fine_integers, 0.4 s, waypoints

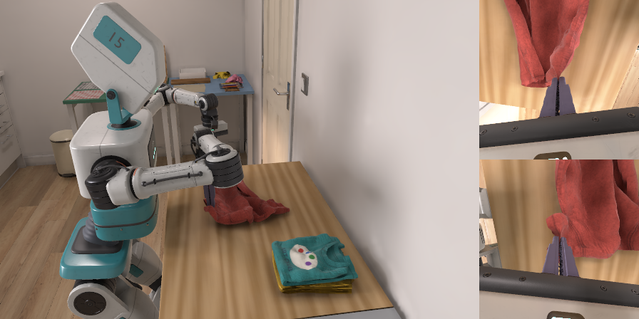R 321 27 74, 4 8 -100, 99 -16 3, 3. L 350 303 106, 3 1 -100, -95 -30 -3, 3. Base. Camera 290 -1136 795, 11 90 -43, 99 -13 -2
32093,2701,7352,-23639,-20110,-1309,339,35023,30338,10604,-25161,18395,-332,281,0,0,0

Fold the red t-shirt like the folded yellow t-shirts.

33604,2159,12351,-23820,-21026,-971,6,35938,30185,12752,-23716,19804,-738,0,2,-3,0
